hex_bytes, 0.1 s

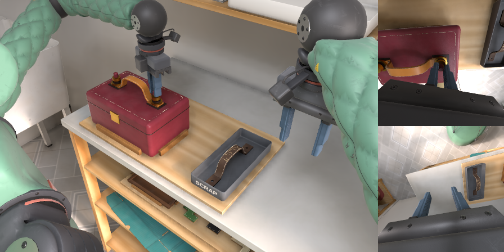R 192 396 451, 0 100 0, -77 0 64, 50. L -100 523 815, 0 100 0, 56 0 -83, 14. Camera 708, -1 63 78, 100 1 0

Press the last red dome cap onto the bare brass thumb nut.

8008008008008008008AD803800805800800800FFC
